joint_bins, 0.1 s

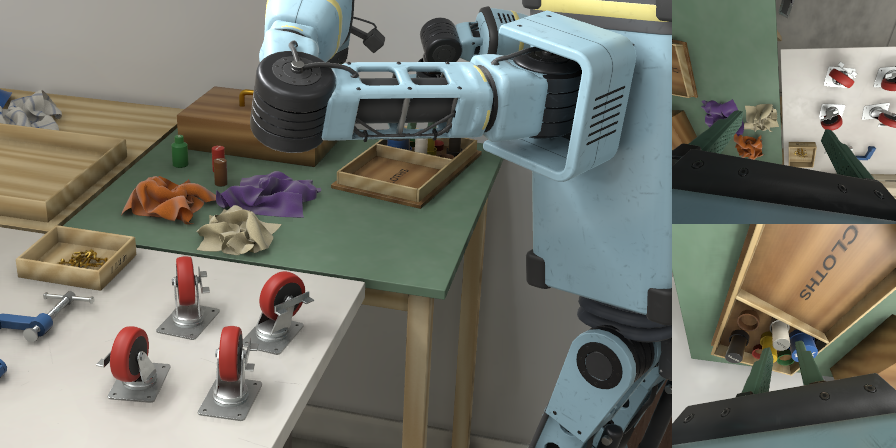R joints 71 26 -73 83 47 -88 81, 560 -179 939, 31 -16 -94, 48 88 1, 32. L joints 101 66 -76 123 94 -101 71, 373 312 1155, 14 3 -99, -24 97 -1, 110. Torso joints 520. Base. Camera -774 1424 1748, 63 -64 -44, -71 -70 1

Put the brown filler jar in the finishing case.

132 124 129 127 132 126 121 82 127 128 128 128 128 128 128 255 128 128 128 128
